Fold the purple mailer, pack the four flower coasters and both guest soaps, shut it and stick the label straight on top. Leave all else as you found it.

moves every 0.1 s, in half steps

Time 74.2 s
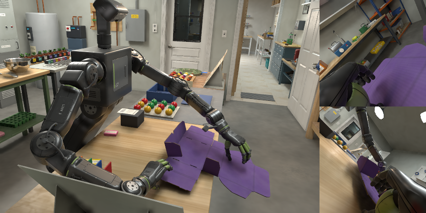C520 R504647446543572555527432568057t515511625i521583625m504583625r488584622l473586609e414601419 L594652491520596479434529569057t515489624i521417625m504417626r488417622l473418611e527592579

R516500547t500499500
R515500544 L498496503
R508500528 L498484503
L499470502
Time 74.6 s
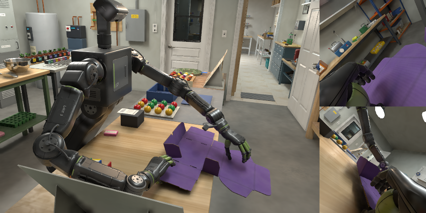C520 R507647454543572555527432568057t515511625i521583625m504583625r488584622l473586609e415603421 L594650491520596479434529569057t515489624i521417625m504417626r488417622l473418611e527592580

Rt501498500 L497456501
L491448504500504500500
L474460519505516503500e517468538
R500498504t501497499 L454480533510526503500e516466551
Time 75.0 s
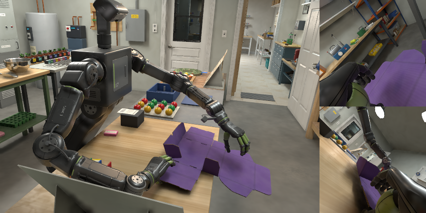C520 R507647454543572555527432568057t515511625i521583625m504583625r488584622l473586609e415603421 L590641493518596480439527575057t515490624i521417625m504417626r488417622l473418611e530588585

L446494540511532504500
L440500541510534506500
L438504540510534506500
L438504540511534504500
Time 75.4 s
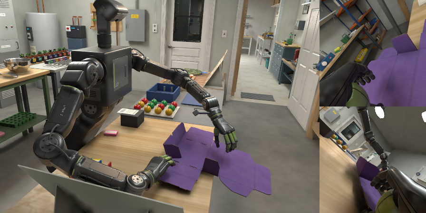C520 R507647455543572555527432568058t515510624i521583625m504583625r488584622l473586609e415603421 L578642502511598485459518589057t515490624i521417625m504417626r488417622l473418611e531583597

Rt501498501 L438504540513534506500
L438504540513534506500
Rt502498501 L438506540510536506500
L441504539510536506500
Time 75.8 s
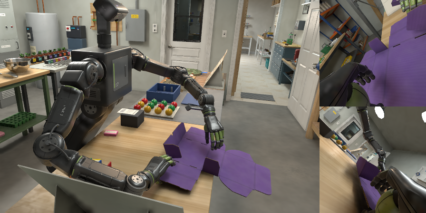C520 R507647454543572555527432568058t515511624i521583625m504583625r488584622l473586609e415603421 L566643509506599491479510597057t515490624i521417625m504417626r488417622l473418611e530581605

L441504539513534506500
L442508538513532506500e498492520
L454518530509526505500
L468530523505518503500
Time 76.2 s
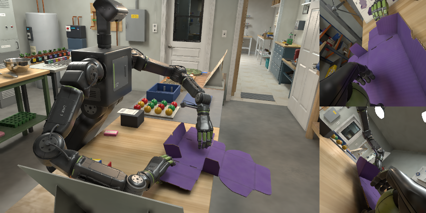C520 R507647454543572555527432568057t515511625i521583625m504583625r488584622l473586609e415603421 L554647517501600499504501600057t515490624i521417625m504417626r488417622l473418611e529580610

L483544513503510502500
L494550506
L497534501
Lt500498500
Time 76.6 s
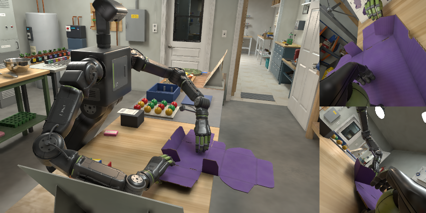C520 R507647455543572555527432568058t515510625i521583625m504583625r488584622l473586609e415603421 L553651518501600499506501600057t515491624i521419625m504419625r488417622l473418611e528583609

Lm500498500
R502500501t501499500 Li499498500
R505496503t501498500i500501500 Lt500496501m500497501
R525472508500500504500 Li499497501
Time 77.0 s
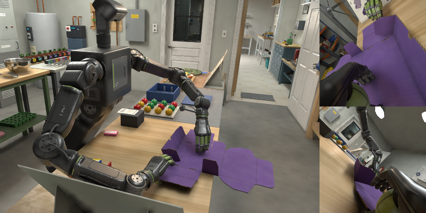C520 R507647455543572555527432568058t516510625i521583626m504583625r488584622l473586609e415603421 L553652518500600499506501600058t515491624i521419625m504418625r488417622l473418611e528583609

R547446515499502509500t501496500i500503500m500502500r500502500l500500501 Lm500497501
R559432519500502516500e538474479 Lt500496501
R557432525500502523500t499497500i500504500m500504500r500504500l500501501 L498526508t500495500i500496500m500497501
R561438530498502527500i500502500l500502500
